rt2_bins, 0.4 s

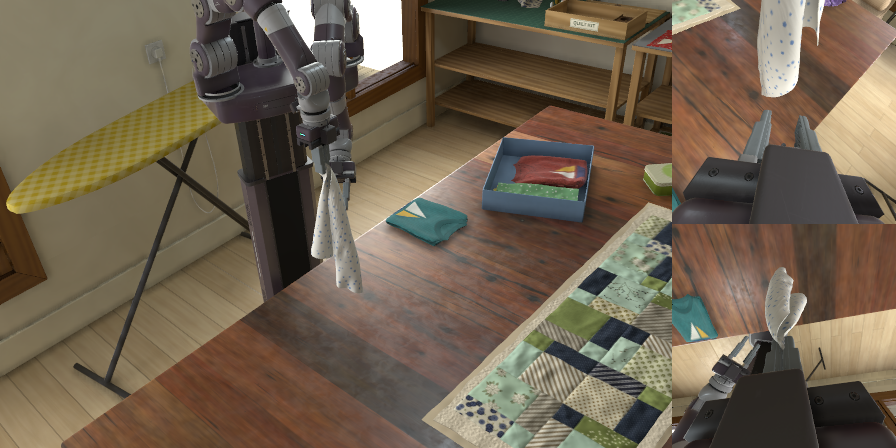R 476 -82 423, 1 0 -100, 34 -94 0, 4. L 340 6 208, 64 -42 -64, -55 -84 0, 34. Base. Camera 1784 -618 1214, -76 32 -56, 44 89 -9

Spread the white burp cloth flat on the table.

0 128 128 128 128 128 128 255 128 128 128 128 128 128 162 128 128 128
